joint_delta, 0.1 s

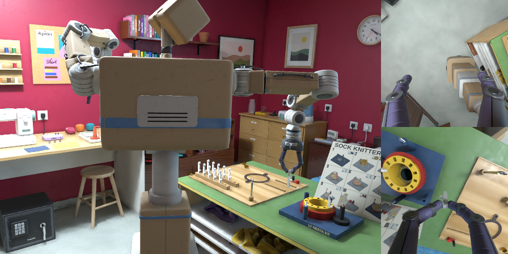R joints 83 107 -106 116 -68 -8 47, 146 -555 945, 0 0 -100, 66 75 0, 7, tips 0 -12 146, 0 12 146. L joints 129 20 -125 72 -84 41 -137, 453 279 1205, 0 0 -100, 0 -100 0, 126, tips 0 75 146, 0 -74 147. Torso joints 616. Base. Camera -1109 48 1380, 97 -12 -19, -12 -99 2

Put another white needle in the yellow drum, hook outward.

R500588499446504531323493t500512494i500481491 L498501501502502497503500 T502
